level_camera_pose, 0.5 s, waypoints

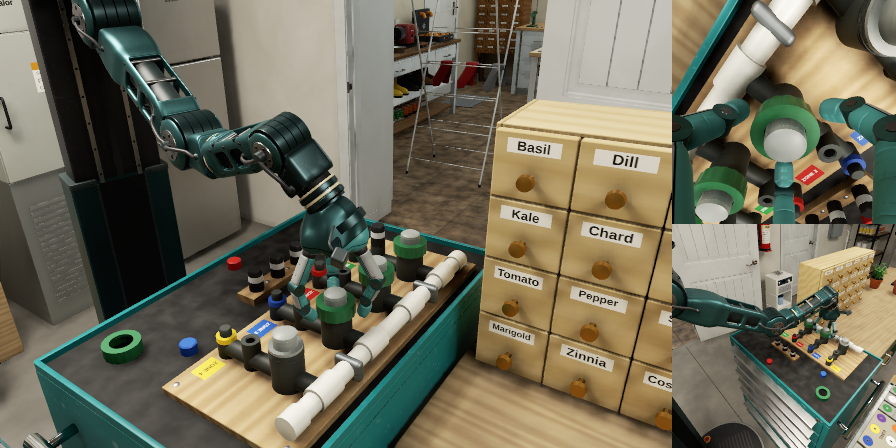R -16 435 664, 0 100 0, -91 0 42, 68, tips 0 -42 153, 37 21 152, -37 21 152. Base. Camera 504, -2 42 91, 100 4 0
R496609416500600500409500542068t500500500i500500500m500500500 B500500500

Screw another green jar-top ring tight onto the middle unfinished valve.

R496609416500600500403500476051t500509500i493496500m507495500
